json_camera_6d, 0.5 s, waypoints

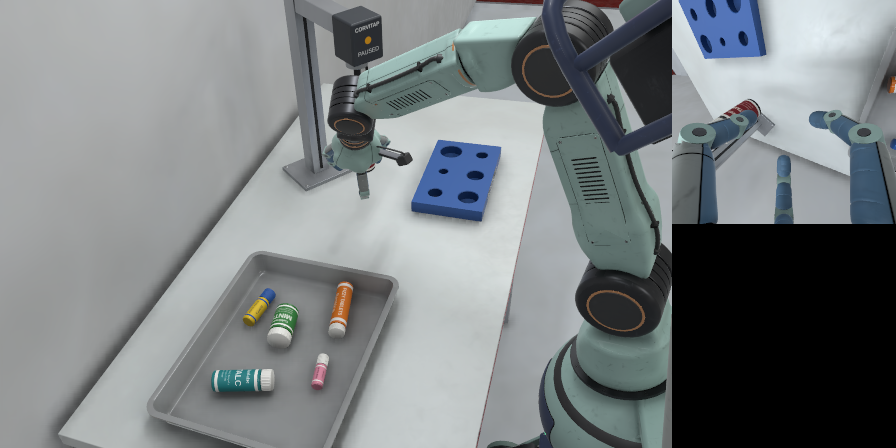R 46 -102 1288, 8 34 94, -77 62 -16, 67, tips 0 -43 147, 35 20 146, -35 20 146. Camera 950, -8 -78 -63
{"arm": {"position": [0.046, -0.102, 1.288], "rotation": [0.632, 0.711, -0.309, -0.771, 0.616, -0.160], "gripper": 0.067, "thumb": [0.000, -0.043, 0.147], "index": [0.035, 0.020, 0.146], "middle": [-0.035, 0.020, 0.146]}}

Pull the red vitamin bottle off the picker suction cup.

{"arm": {"position": [0.055, -0.141, 1.362], "rotation": [0.520, 0.818, -0.246, -0.849, 0.526, -0.049], "gripper": 0.073, "thumb": [0.000, -0.045, 0.147], "index": [0.039, 0.022, 0.146], "middle": [-0.039, 0.022, 0.146]}}
